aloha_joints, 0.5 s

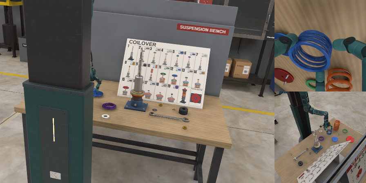R joints -30 -4 91 -48 -73 -83, 416 86 81, 26 4 -97, -58 80 -13, 72, tips 0 -50 152, 28 16 150, -44 25 152. Torso joints 773. Base. Camera -967 -430 692, 92 15 -37, 19 -98 9
[-0.520, -0.068, 1.583, -0.833, -1.279, -1.453, 0.49, 0.000, -0.050, 0.152, 0.028, 0.016, 0.150, -0.044, 0.025, 0.152, 0.773, 0.000, 0.000, 0.000]

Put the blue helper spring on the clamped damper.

[-0.306, 0.052, 1.858, -0.765, -1.485, -1.784, 0.39, 0.000, -0.038, 0.151, 0.028, 0.016, 0.150, -0.028, 0.017, 0.149, 0.774, 0.000, 0.000, 0.000]
